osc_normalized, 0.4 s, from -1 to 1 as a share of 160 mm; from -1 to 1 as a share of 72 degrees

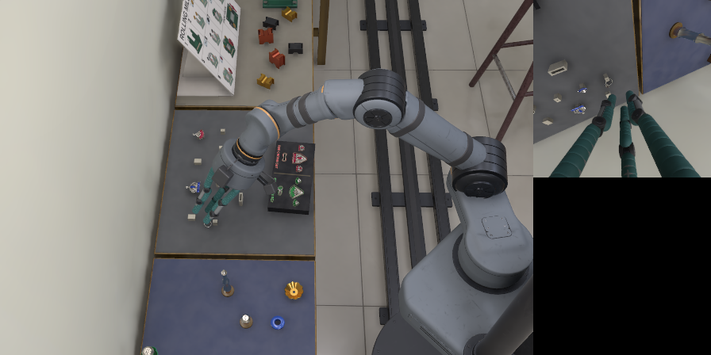R 585 336 74, 19 52 -83, -95 32 -1, 24. Base. Camera -75 698 1345, 42 -35 -84, -67 -74 -3

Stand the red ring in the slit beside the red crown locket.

[0.050, 0.001, -0.003, -0.248, -0.105, 0.402, 0.63, 0.000, 0.000, 0.000]
